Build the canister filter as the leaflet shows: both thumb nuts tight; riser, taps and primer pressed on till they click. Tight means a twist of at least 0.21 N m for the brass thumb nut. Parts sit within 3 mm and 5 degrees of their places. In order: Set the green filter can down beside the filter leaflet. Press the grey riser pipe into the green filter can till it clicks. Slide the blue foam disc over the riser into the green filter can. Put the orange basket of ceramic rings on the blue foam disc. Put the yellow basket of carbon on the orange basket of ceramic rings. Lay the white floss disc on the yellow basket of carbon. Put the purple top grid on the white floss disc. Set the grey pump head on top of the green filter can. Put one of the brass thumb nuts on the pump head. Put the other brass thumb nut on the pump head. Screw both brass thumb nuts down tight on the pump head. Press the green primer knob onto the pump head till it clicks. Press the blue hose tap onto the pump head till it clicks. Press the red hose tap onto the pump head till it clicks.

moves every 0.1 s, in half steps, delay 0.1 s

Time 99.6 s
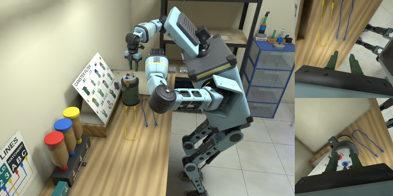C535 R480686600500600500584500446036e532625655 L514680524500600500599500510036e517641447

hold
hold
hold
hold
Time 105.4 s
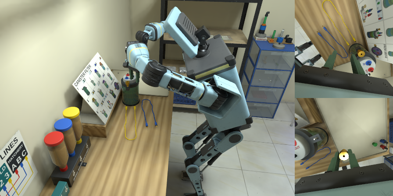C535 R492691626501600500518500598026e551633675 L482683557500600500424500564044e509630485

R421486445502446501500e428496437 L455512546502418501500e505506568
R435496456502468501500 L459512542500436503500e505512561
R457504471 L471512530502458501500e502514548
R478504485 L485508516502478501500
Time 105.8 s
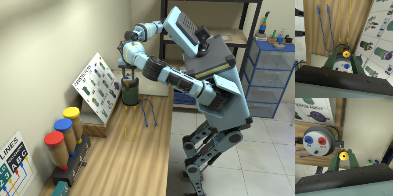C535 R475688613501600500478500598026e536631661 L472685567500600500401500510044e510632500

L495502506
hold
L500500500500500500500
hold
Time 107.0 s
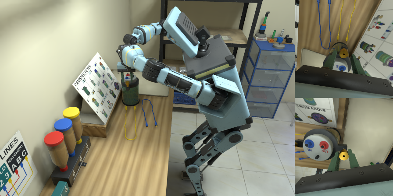C535 R475692611500600500478500598026e534633660 L470693570500600500400500500044e509637503

R500508500 L498516499
hold
hold
L502500501500500500470
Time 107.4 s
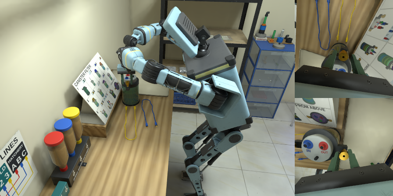C535 R475694611500600500478500598026e534633660 L470696570500600500400500500044e509638503

hold
hold
hold
hold
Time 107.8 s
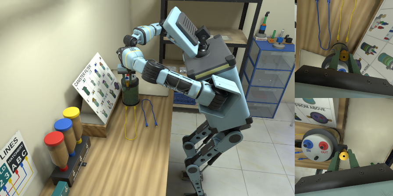C535 R475694611500600500478500598026e534633660 L470697570500600500400500500027e509638503

hold
R500510500
R500518500500506500500 L498502499500508500500
R499514502500544500500 L498502499499546502500
R499504502500586500500 L498502499499588502500e497506500
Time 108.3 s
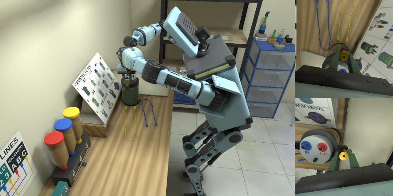C535 R475696611500600500484500599026e534634660 L470697570500600500400500507027e508639503

R499504502500606500500 L498502499499606502500
R499504502500610500500 L497502500499608502500
R498504499500608500500e502488494 L497502500499610502500e496508499
R498504499500610500500 L497502500499610502500
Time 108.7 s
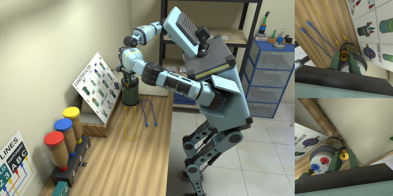C535 R475696611500600500559500581026e535630659 L471696570500600500435500576027e508641502

R498504499498610499500 L497502500499610502500
R498504499498608499500 L497502500500610500500e497512497
R497504497500608500500 L497502503500610500500
R497504497500610500500e502484488 L497502503500610500500e497506500
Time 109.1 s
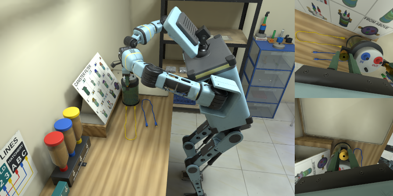C535 R475696612500600500599500512026e535626657 L471696570500600500513500599027e507643502

R497504497500610500500 L497504503500610500500
R497504497500608500500 L497504503500610500500
R495504496500610500500e499490492 L497504503500610500500e498506499
R494504498500610500500e498500499 L499504504500612500500
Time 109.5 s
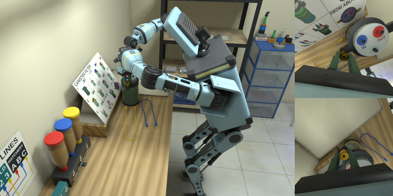C535 R475696612500600500576500435026e536622654 L470696569500600500582500557027e506646502

R496504499499608502500e500500500 L499504504499610502500
R497504497499610502500e498502499 L499504504500612503500
R495504496500610500500e498502499 L497504503502610501500
R494504498500610500500e498502499 L499504504500610500500
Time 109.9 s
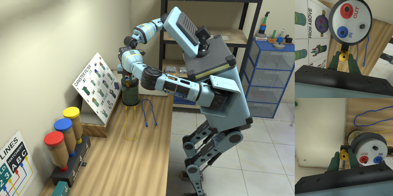C535 R475696612500600500504500400026e536622654 L470697570500600500597500477027e506647502

R496504499499610502500e497502500 L499504504500610500500
R496504499499608502500e499502502 L497504503502610501500
R496504499500610500500e498500499 L499504502502610501500
R497504500500610500500e500502500 L499504502500610500500
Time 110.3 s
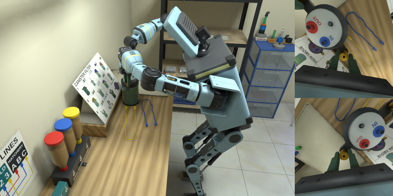C535 R475696611500600500428500430026e536622654 L470697570500600500547500412027e506648502

R497504500499608502500e500500500 L499504502500610500500
R497504500500608500500e500500500 L499504502502610501500
R497504500500610500500e499502502 L500504500500610500500
R499504502500600500500e500502503 L500504500500602500500
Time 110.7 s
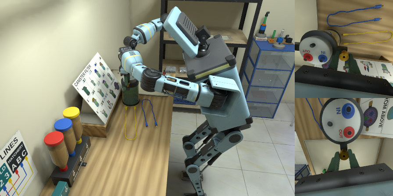C535 R475696611500600500400500506026e536622654 L470697570500600500467500406027e506649502

R499504502500562500500 L500504500500564500500
R500504500500522500500 L498504499500522500500
hold
hold
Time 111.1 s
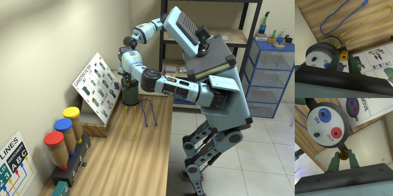C535 R475696611500600500410500543026e536621654 L470697570500600500433500426027e506650502

R500504500500494500510e499510507 L498504499500494500510
R500504500500480500509e497522516 L498504499500480500508
R500504500500444500500e493544528 L498504499500444500500
R500500500499410502500e493546528 L500500500500410500500
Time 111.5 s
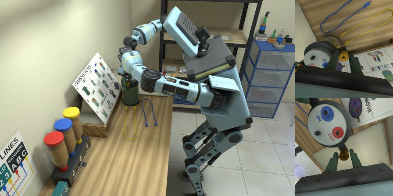C535 R475696611500600500405500531035e535624655 L470697570500600500443500418035e506650502

R500502503500396500500 L502500501500396500500
R500500500500392500500e497520510 L502498501500392500500e501492498
R500500500500394500500 L500500500500394500500
R500500500500394500500e498518509 L498500499500394500500
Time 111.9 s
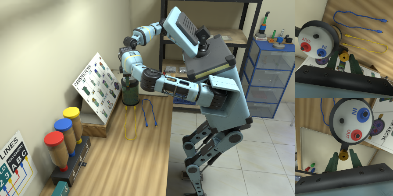C535 R475697611500600500411500455035e534631659 L470697570500600500518500402035e506649502

R500500500500394500500 L500500500500392500500
R500500500500394500500 L500500500500392500500e503494497
R500500500500392500500 L500500500501392498500
R500500500499392502500e496518505 L500500500501394498500e504490498
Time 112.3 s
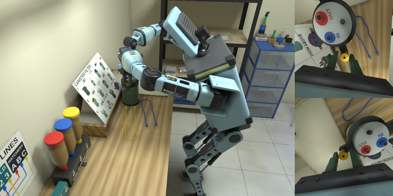C535 R475696611500600500472500404035e534634661 L470697570500600500584500446035e506648502

R500500500499392502500 L500500500500394500500
R500502500500392500500e498518506 L500500500500392500500
R500500500500394500500 L500500500500392500500
R500502500500394500500 L500500500500392500500e503492500
